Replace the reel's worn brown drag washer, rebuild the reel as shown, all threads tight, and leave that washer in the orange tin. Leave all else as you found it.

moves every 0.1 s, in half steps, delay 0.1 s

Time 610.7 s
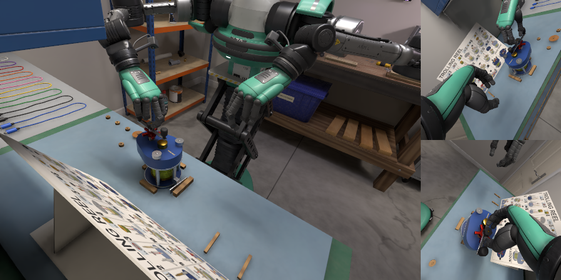C537 R466584374501600499583499444028t515525624i524569625m506569625r490541565l479539559e428535466 L525567357497600499590503544033t515477624i523429626m506429625r490460566l479461560e631525384

R502510499499410498500t500505500i500495500m500495500
R503504501502454499500
R501500502i500495500m500495500
Rt500499500
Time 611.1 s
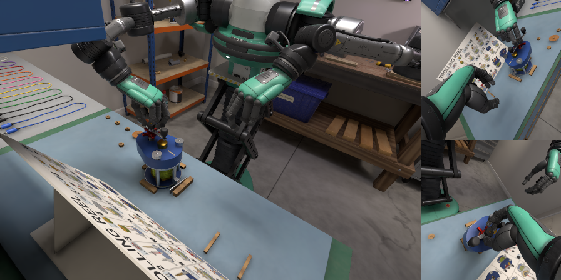C537 R466586373503600500600497502022t515528624i524565626m506565625r490541566l479539559e439537451 L525567356497600499590503544033t515477624i523429626m506429625r490460566l479461560e631525384

R498500501500526500500t500504499i500498499m500499499
R500502500501572502500t500508498i499497499m500497498r500500497l500500498e445502567
R498500501501602502500t500510498i499496499m500495498l501500497
R499498503498608501500t501509497i499496499r500500497
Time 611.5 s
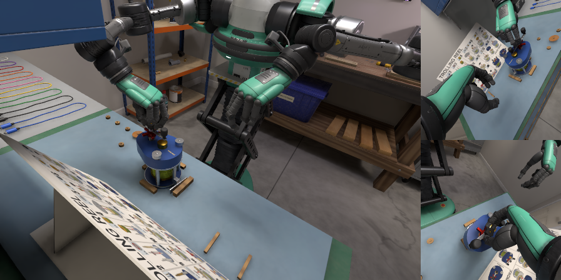C537 R466586373502600500598498479017t515531624i524562625m507563625r490541565l479539559e434538457 L525567357497600499590503544033t515477624i523429626m506429625r490460566l479461560e631525384

R501500502497602499500t502510498i499495499m499493498r500500497l501501498e456480573
R500500500497592499500r500500497l501500498
R500498500498586501500m499492497r500500497l500500498
R500500500498584501500r500500497l500500498e490484519
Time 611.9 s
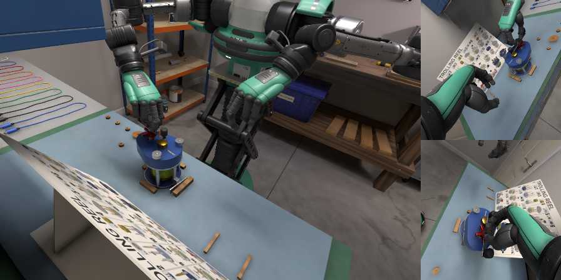C537 R466586374502600499565498424014t515533624i523561625m506564625r490541561l479540556e425534472 L525567357497600499590503544033t515477624i523429626m506429625r490460566l479461560e631525384

R499500498498584501500t500509497l500500498
R499500498498586501500r500501497l500501498
R499500498498596501500
R499500498500606500500
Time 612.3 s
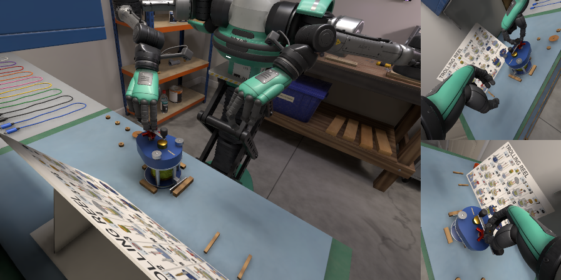C537 R467586373500600498501498400014t516533624i523561625m506563625r490541558l479540553e424532473 L525567357497600499590503544033t515477624i523429626m506429625r490460566l479461560e631525384

R501500497500612500500m500494498r499501499l500501499e540508428
R499500498498614501500
R497500499499616503500e565510414
R497500499501612502500t500508497m500495498r500501499
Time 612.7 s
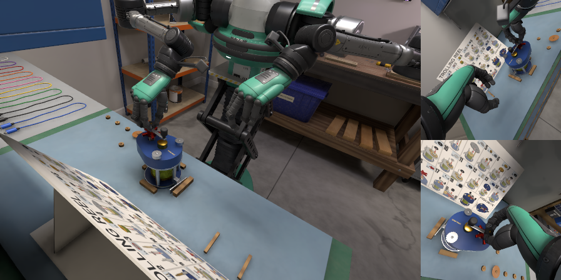C537 R467586373499600497428498430014t516532624i523561625m506562625r490542556l478541551e432534459 L525567357497600499590503544033t515477624i523429626m506429625r490460566l479461560e631525384

R498500501503576501500t500504499i500499499m500498499r500501500
R499500503503532501500t500501500i500501500m500501500r500499500
Rt501499500i500502500m500501500r500499500
Rt501499500i500503500m500502500
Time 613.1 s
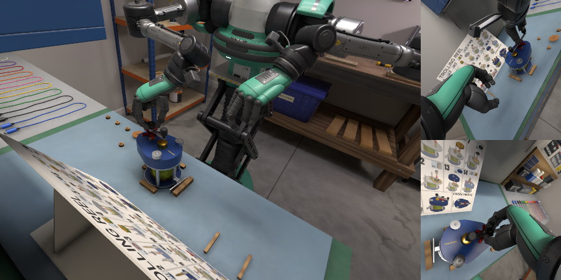C537 R466586372498600499402497479016t515531624i523561625m506563625r490542556l478541551e442537448 L525567356497600499590503544033t515477624i523429626m506429625r490460566l479461560e631525384

R498500501t500498500i500503500m500503500
Rt499496500i500505500m500505500r500500501l500500501
Rt499496500i500505500r500499504
Rt499497500r500499503l501498505
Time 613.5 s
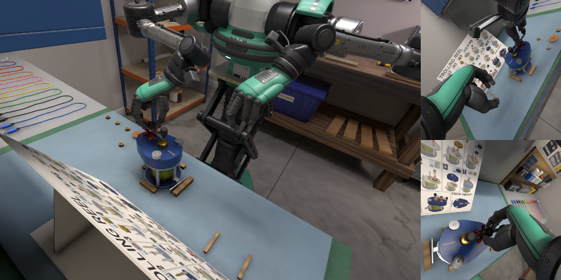C537 R466586373497600499402497479023t516528624i523565625m506566625r490541556l478541551e443537448 L525567357497600499590503544033t515477624i523429626m506429625r490460566l479461560e631525384

R501498502500496500500r500499506l500499503
R503492501500466500500l501498504
R503486501500426500500r500499503l501498503e450478548
R499486503500404500500r500500502l501499503e437476568
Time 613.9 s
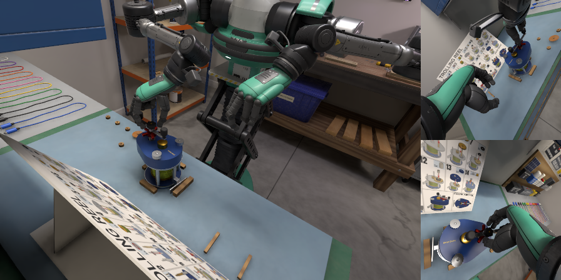C537 R466586373497600499405497469029t515525624i523568625m506569625r490540563l478540556e441536449 L525567357497600499590503544033t515477624i523429626m506429625r490460566l479461560e631526384

R500490504499398498500r500500502e438482578
R500496504499398498500e445490580
R499498503499398498500r500500501l500500501
R499500503499398498500
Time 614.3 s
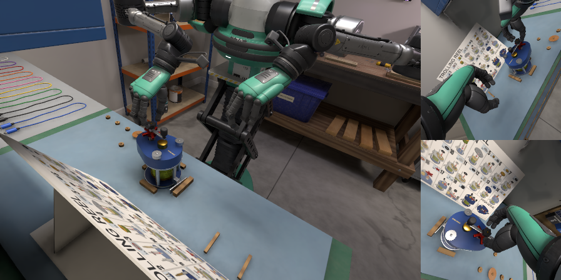C537 R466584373498600498449497414029t515525624i523568625m506569625r490540565l479539558e428532464 L524567357497600499590503544033t515477624i523429626m506429625r490460566l479461560e631525384

R498498501499400498500e476486548
R496500501499406498500
R497502499499414498500
R497508499499416496500
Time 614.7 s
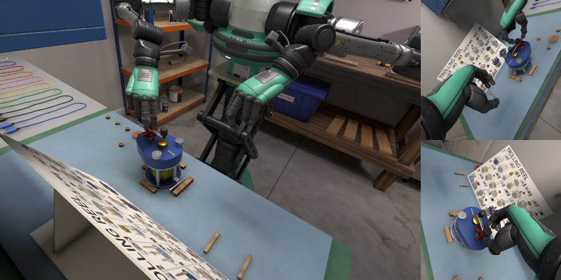C537 R466584374500600498519498402029t515525624i523568625m506569625r490540566l479539559e423530474 L525567357497600499590503544033t515477624i523429626m506429625r490460566l479461560e631525384

R497510499499414496500
R500510500499416498500t500502500m500498500
R503506501499444498500t500505500i501497500m500495500
R503502501499478498500
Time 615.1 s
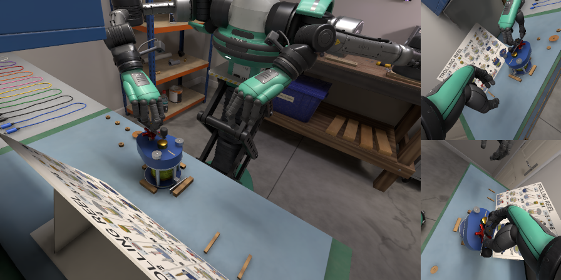C537 R466586374502600498573497431028t515525624i523568625m506568625r490540566l479539559e426536470 L525567357497600499590503544033t515477624i523429626m506429625r490460566l479461560e631525384

Rt500504500i500497500m500495500
Rt500504500i500497500m499500500
Ri500497501m500501500
Rt500504500i500497500
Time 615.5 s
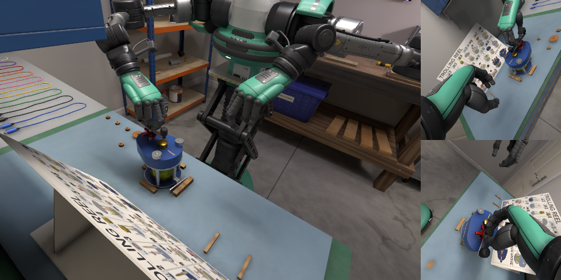C537 R466586374503600498579496439019t515531624i524565625m506564626r490540566l479539559e427537468 L525567357497600499590503544033t515477624i523429626m506429625r490460566l479461560e631525384

Rt500499500i500495500
Ri500495500
Rt500501500i500499500m500499500
Rt500510497i499497498m500495498r500501499l500501500
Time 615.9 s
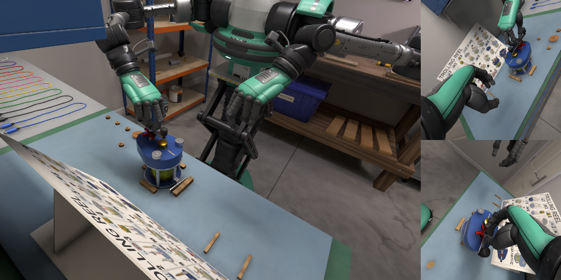C537 R466586374503600498579497439017t515531624i524560626m506566626r490540566l479539559e427537468 L525567357497600499590503544033t515477624i523429626m506429625r490460566l479461560e631525384

Rt501516495i498495497m499492497r500500497l501501498
Rt501516495i499493498
Rt502517494i499492497m500491496r500500497l501500497
Rt502520493i499490497m500490496r500500497
Rm500489496r500500497l500500498
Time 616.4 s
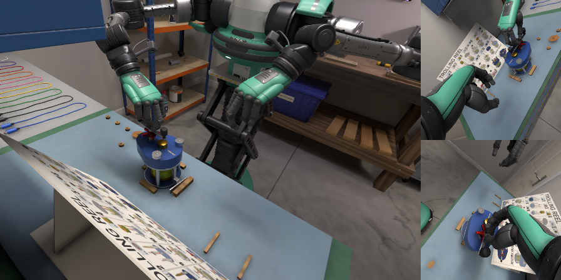C537 R466586374503600498579497439013t515534624i524560625m506564625r490540562l479539556e427537468 L525567357497600499590503544033t515477624i523429626m506429625r490460566l479461560e631525384

Rt502521492i498491497r500500497l500500498
Rt502522492l500500498
Ri498490496m499489495r500501497l500501498
Rt502523491l500501498
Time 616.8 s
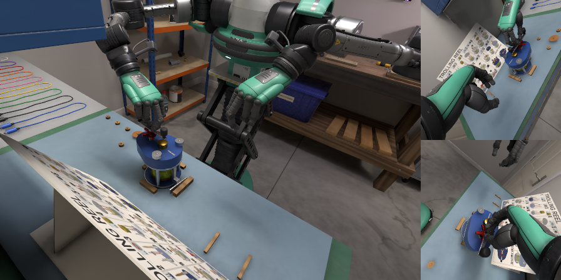C537 R466586374503600498579497439012t515534624i524559625m507564625r490540559l479540554e427537468 L525567357497600499590503544033t515477624i523429626m506429625r490460566l479461560e631525384

R499500498500504500500i498490496m499488495l500501498e498488501
R499500498501530502500t502524490r499501499e491482514
R499498498501562502500t502526489i497489496m500487495l500501499
R499500498500578500500t502527488i497488495m500487494r500502499
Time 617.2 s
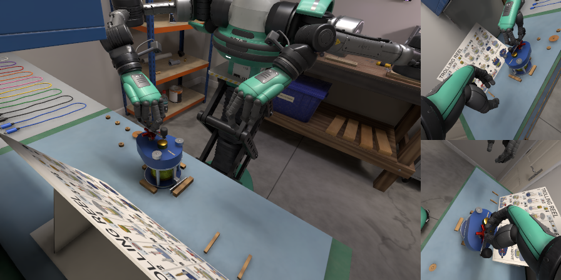C537 R466586374502600498569498427012t516534624i524559625m506564625r490541557l478541551e426535470 L525567357497600499590503544033t515477624i523429626m506429625r490460566l479461560e631525384

R499500498500582500500t503528488i498487495m499486494
R499500498500582500500
R499500498498584501500
R499500498498584501500
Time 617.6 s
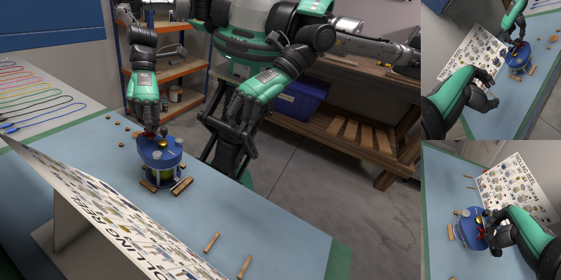C537 R467586374501600498524498403012t516535624i524559625m506564625r490543556l478542551e423530474 L525567357497600499590503544033t515477624i523429626m506429625r490460566l479461560e631525384

R499500498498584501500e516498464
R499500498500586500500
R499500498500584500500
R499498498500556500500
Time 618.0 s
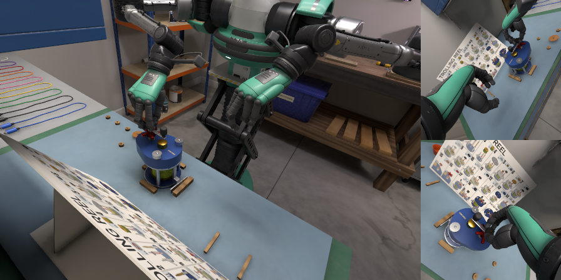C537 R467586373499600497456497410012t516535624i525559625m506564625r490543556l478542551e426530467 L525567357497600499590503544033t515477624i523429626m506429625r490460566l479461560e631526384

R498498501501522502500
hold
R497498503500500500500
hold
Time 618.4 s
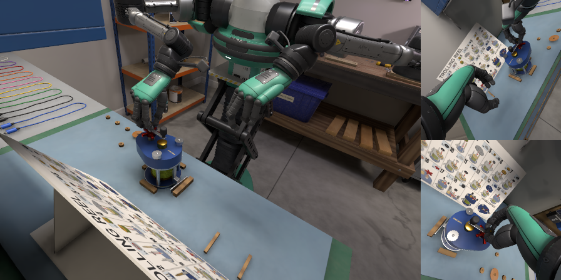C537 R467586373498600497441497419012t516535624i525559625m506564625r490543556l478542551e430531462 L525567357497600499590503544033t515477624i523429626m506429625r490460566l479461560e631526384

R498500501500500500500t501527487m500485493
R498500501500504500500
R497500503500516500500
R496500501502528499500e513496480
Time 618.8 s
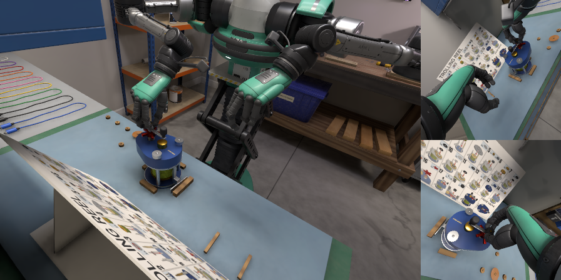C537 R467586373498600497438497421012t515535623i525559625m507564625r490543556l478542551e430531462 L525567357497600499590503544033t515477624i523429626m506429625r490460566l479461560e631526384

R498500501502532499500
R498500501500532500500
R498500501500532500500t504528488i497489496
R499500503500532500500
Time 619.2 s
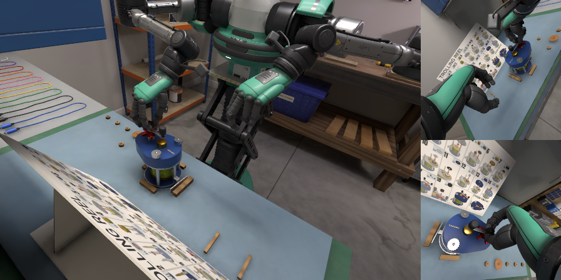C537 R466587373498600498422497438012t513535623i524558624m507565625r490543556l478542551e433531457 L525567357497600499590503544033t515477624i523429626m506429625r490460566l479461560e631526384

R496498501500534500500
R498500501502534499500
R500500500502532499500
R498500501501532502500t507528488e522500479
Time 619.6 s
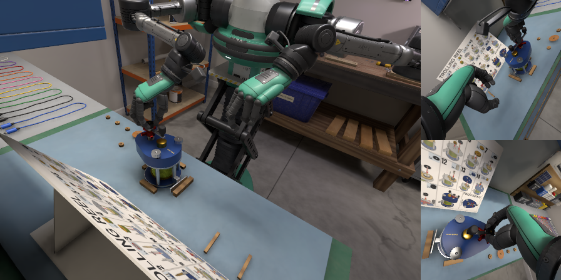C537 R466587373498600499409498458012t512534623i524558624m507565625r490543556l478542551e437533452 L525567357497600499590503544033t515477624i523429626m506429625r490460566l479461560e631526384

R496500501501532502500
R499500503500528500500
R499500503500516500500
hold
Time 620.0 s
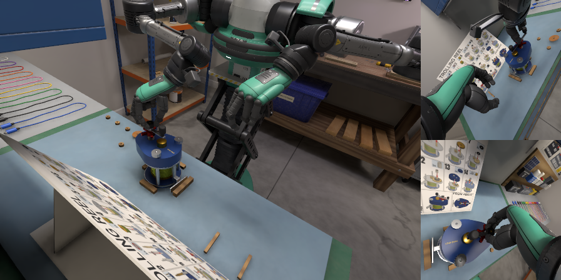C537 R466587373497600499403497477012t512534623i524558624m507565625r490543556l478542551e442534448 L525567357497600499590503544033t515477624i523429626m506429625r490460566l479461560e631525384

Rt509528488i498490496m498483492
hold
R500498500500498500500t506518494i498494498m499490496
R500498500500494500500t500503499i499499500m501499500
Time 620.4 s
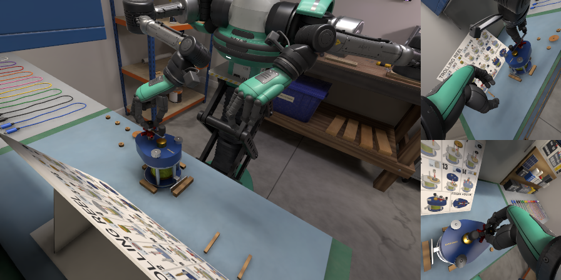C537 R466587373497600499402497479011t512535623i524558624m505564625r490543556l478542551e442534447 L525567357497600499590503544033t515477624i523429626m506429625r490460566l479461560e631525384

R498500501500492500500t499499500i500501500m501501500
Rt500499500i500501500m501502500
Rt500499500i500502500m501502500
Rt500499499i500502499m501503500
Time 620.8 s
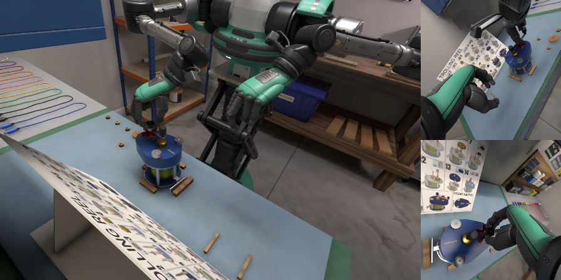C537 R466587373497600499403497476016t512532624i524559625m506566625r490543556l478542551e442534448 L525567357497600499590503544033t515477624i523429626m506429625r490460566l479461560e631525384

Rt501494500i500507500m500505500r500499502l500499501
Rt502494500i499508500m500503500r500499504l500499503
Rt503495500m499500500r500497505l500499503
Rt502498500m500498500r500499506l501499505
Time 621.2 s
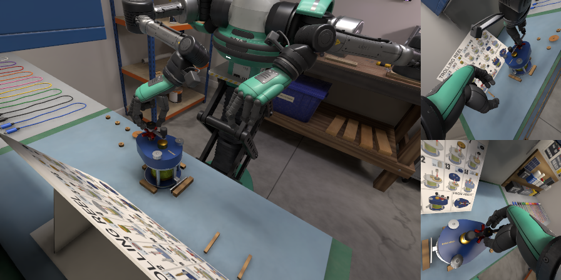C537 R465587373497600500403497476027t513526624i524566625m507571625r490542558l478541552e441534448 L525567357497600499590503544033t515477624i523429626m506429625r490460566l479461560e631525384

Rt501500500i500500501l500500503
Rr500501503l500500503
Rr500500502
R500496500500482500500l500500502
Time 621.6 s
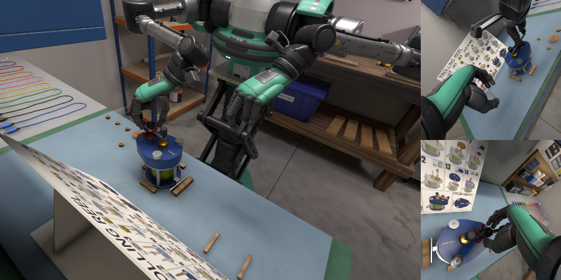C537 R465587373497600499403497475030t515524624i523569626m507569625r490541564l478540557e441534448 L525567357497600499590503544033t515477624i523429626m506429625r490460566l479461560e631525384

R502488499500438500500r500499502l501499502e458480540
R504486500499400498500e437474568
R501492504499384498500e431482587
R500500504500382500500e442492587
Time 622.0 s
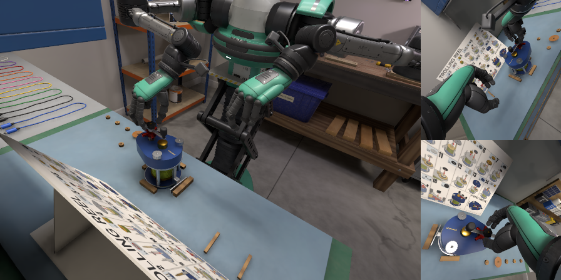C537 R466585372498600499421497439029t515524624i523569626m507569625r491540566l479539559e434530456 L525567357497600499590503544033t515477624i523429626m506429625r490460566l479461560e631525384

R500508504500386500500
R501510502499400498500t500502500i500495499m500497500
R499504498497442497500t500504500i500494499m500495500
R497500499497480499500i500495500m500495500
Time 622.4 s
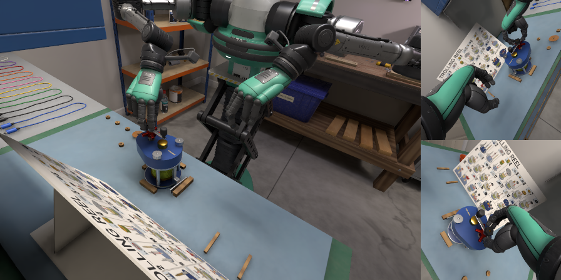C537 R466586373499600498495498400026t515525624i523566625m507567625r491540566l479539560e425530471 L525567357497600499590503544033t515477624i523429626m506429625r490460566l479461560e631525384

Rt500503500i500496500m500495500
Rt500503500i500496500m500495500
Ri500501500m500495500
Rt500503501i500501500m499500500
Rt501505499i499496499m499496498r500501499
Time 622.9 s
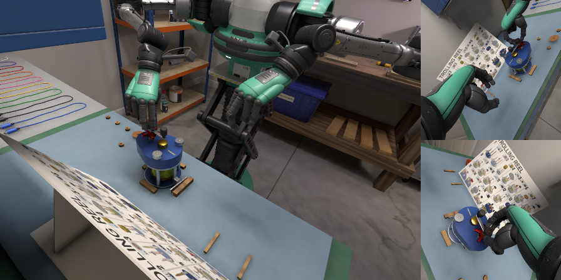C537 R466586373500600497498497400018t515529624i524563626m507562626r491540566l479539560e424530472 L525567357497600499590503544033t515477624i523429626m506429625r490460566l479461560e631525384

Rt502515495i499490497m499491495r500500497l500500498
Rt502520492i498488496m500488494
Rt502519493m500488495r500500497l501500497
Ri498489497r500500497
Rt502519493i498488496l501501497
Rt502520493m499488495r499500497
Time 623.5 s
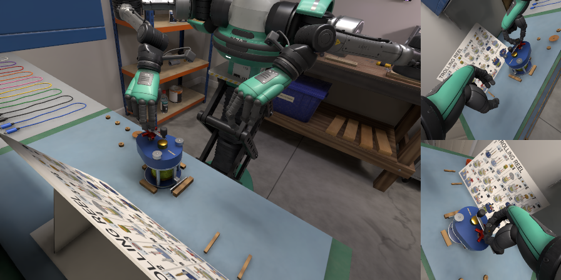C537 R466586373500600497498497400014t515532624i523561625m507561625r491540562l479539556e424530472 L525567357497600499590503544033t515477624i523429626m506429625r490460566l479461560e631525384

Rt502521493l500500498
Rt502521492r500500497l500500498
Rt502522492i498488496m499488495l500500498
Rt502523492i498487496m499487495r500501498l500501498
Rt502523491m499487494
R501500502t503524491i498487495l500501499
Rt504527489i498485494m499485493r500501499l500501499
Rt504528489
Rr500501499
R501500502502502499500r499501499
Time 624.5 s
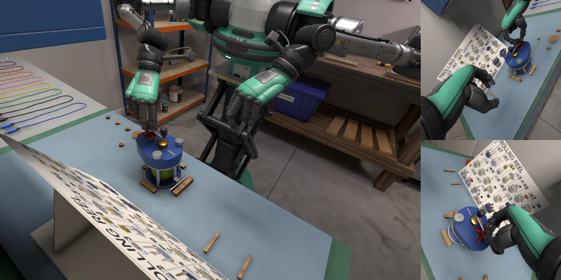C537 R466586373500600497498497400013t514532624i524560625m506560625r490541557l478541551e424530472 L525567357497600499590503544033t515477624i523429626m506429625r490460566l479461560e631525384

R501500502500512500500
R501500502500524500500
R501500502500530500500e506496487
R503500501500532500500
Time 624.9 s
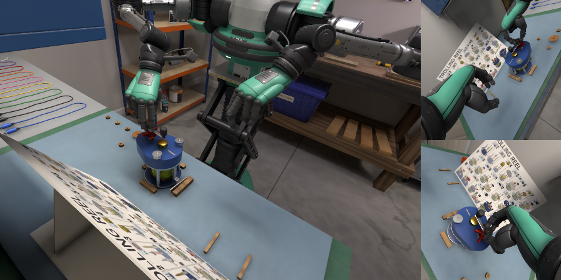C537 R466586373500600497492497400013t514532624i524560625m506560625r490542556l478542551e424530472 L525567357497600499590503544033t515477624i523429626m506429625r490460566l479461560e631525384

R503500501500530500500
R501500502500530500500
R501500502500530500500
R501500502500530500500t507527488m499483492r500501500
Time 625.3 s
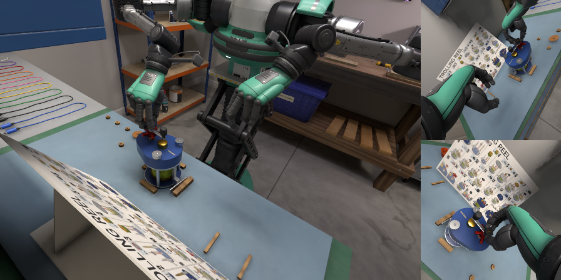C537 R466586373499600497467497406013t512532624i524559625m506561626r490542556l478542551e426530468 L525567357497600499590503544033t515477624i523429626m506429625r490460566l479461560e631525384

R501500502500530500500
R500500500500528500500t509527489
R500500500502518499500
Rt511526489e503492492
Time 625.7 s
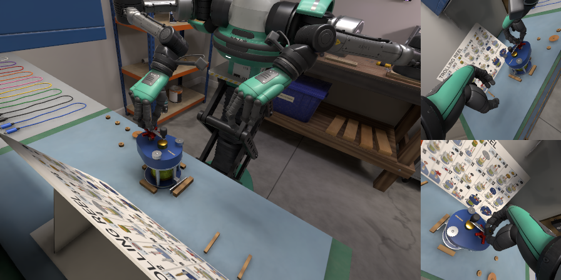C537 R467586373499600497448497415011t510533623i525558625m506561626r490543556l478542551e428531464 L525567357497600499590503544033t515477624i523429626m506429625r490460566l479461560e631525384

hold
hold
R499500503500496500500t509519493i497491496m499488494
R499500503500494500500t503506499i499497499m500496499
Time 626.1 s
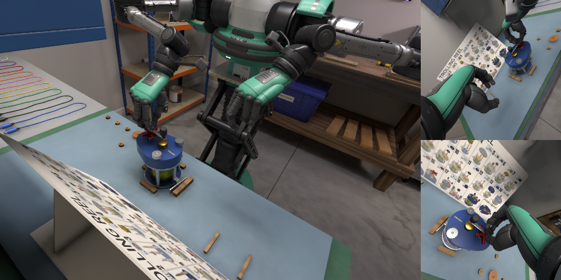C537 R467586373499600498445497416011t510533623i525558625m506561626r490543556l478542551e429530463 L525567357497600499590503544033t515477624i523429626m506429625r490460566l479461560e631525384

R498500501500496500500t500499500i500501500m500501500
R498500501500498500500t500499500i500501500
Rt500499500i500502500m500501500
Rt500498500i500502500m500502500
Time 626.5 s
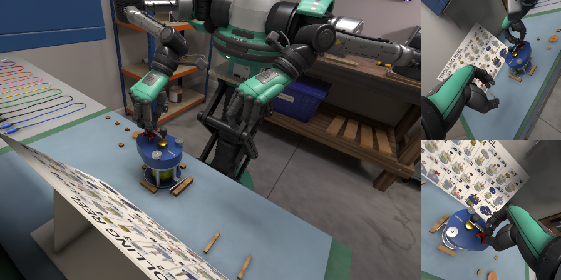C537 R466586373499600497448497414015t510531623i525560625m506563626r490543556l478542551e428530464 L525567357497600499590503544033t515477624i523429626m506429625r490460566l479461560e631525384

Rt502494500i500506500m500507500r500499502l500499501
Rt503494500i500508500m500506499l500499503
Rt504496500i499507500r500498506l500499503
Rt503499501i499503501r500499504l501499506
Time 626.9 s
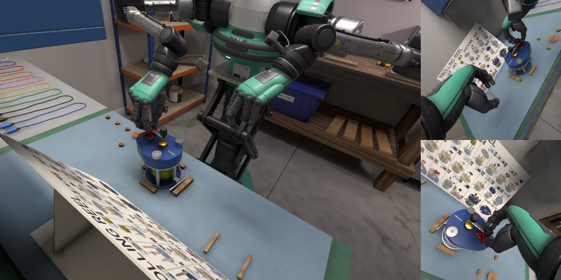C537 R466587373499600497448497414024t511527623i525565625m506567626r490542557l478541552e428530464 L525567357497600499590503544033t515477624i523429626m506429625r490460566l479461560e631525384

hold
Rt501500501r500500502l500500503
R502496499r500500502l500500502
R502482499r500500502
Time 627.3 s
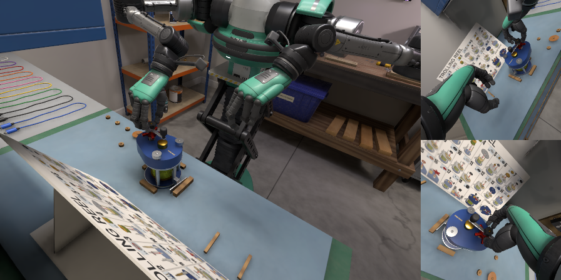C537 R466587373499600497448497414030t514525624i524569626m506569625r490541562l478540558e428530464 L525567357497600499590503544033t515477624i523429626m506429625r490460566l479461560e631525384

R501468502r500500502
R501464502r500500502l501499501
R500468500
R500482500
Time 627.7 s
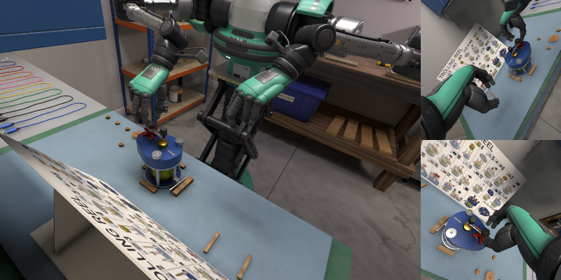C537 R467581373499600497448497414030t514525625i524569626m506569625r490540565l478539559e428528464 L525567357497600499590503544033t515477624i523429626m506429625r490460566l479461560e631525384

hold
hold
hold
Lt500504501i500495501m500504498
Lt500514502i498484502m499517486
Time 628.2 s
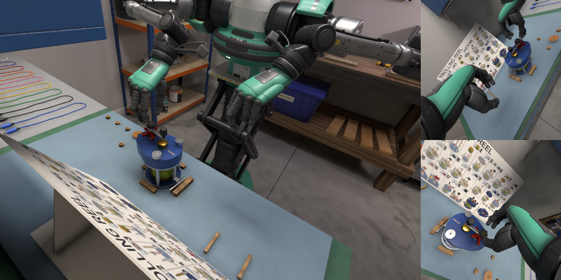C537 R467579373499600497448497414030t514525625i524569626m506569625r490540566l479539560e428528464 L525567357497600499590503544034t515477624i523429626m506429625r490460566l479461560e631525384

Lt500526501i496473500m499526467
Lt500529498i493473497m500521459
Lt501520497i494483496m501509470
Lm501500484
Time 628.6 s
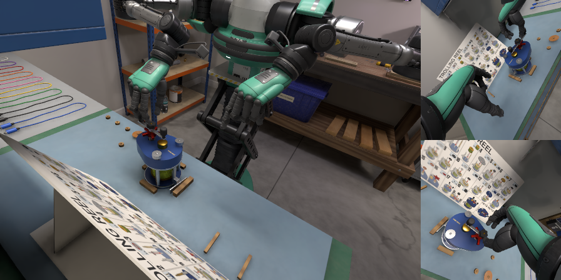C537 R466579373499600497448497414030t514525625i524569626m506569625r490540566l479539560e428528464 L525567357497600499590503544064t515506625i518398625m505457586r490460566l479461560e631525384

Lm500500493
Lm500500496
R498496501 L497500503t500498501i500502501
R488484509500498500500 L480500514t499492501i499508501
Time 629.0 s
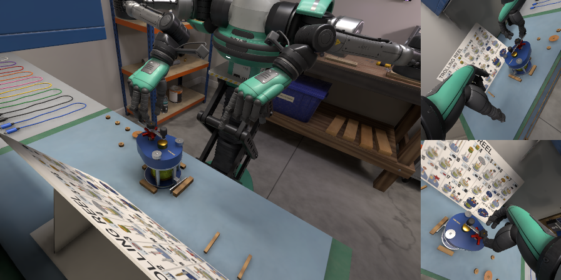C537 R467579373499600497448497414030t514525625i524569626m506569625r490540566l479539560e428528464 L525567357497600499590503544071t516512623i516395624m506457575r490460566l479461560e631525384

R475470523 L459498527500498500500t499489501i499511501
R453470540500496500500 L433498544t500487501i500512500
R437476553500494500500e467484575 L417500557502496499500i500513491
R426488564502492499500 L408500562503496501500i500513485
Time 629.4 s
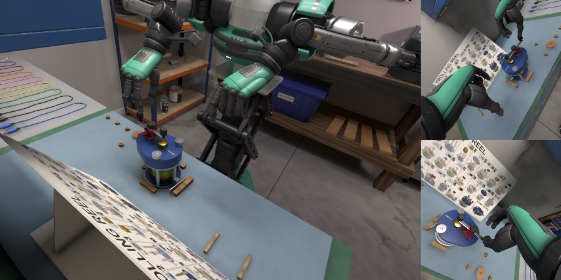C537 R459574379499600497450497413030t514525625i524569626m506569625r490540566l479539560e425526471 L514567364497600499589503545050t515498627i515409625m506457574r490460566l479461560e624526379

R421496568502494499500 L407498563503496501500t500499497i501509484
R421500568500494500500 L407498563501496502500t500495493i501503493e397498461
R423498567500494500500 L408498562500496500500t500490485i500501497e387494469
R423500567502494499500 L408500562500496500500t501490491i500502500e386496478
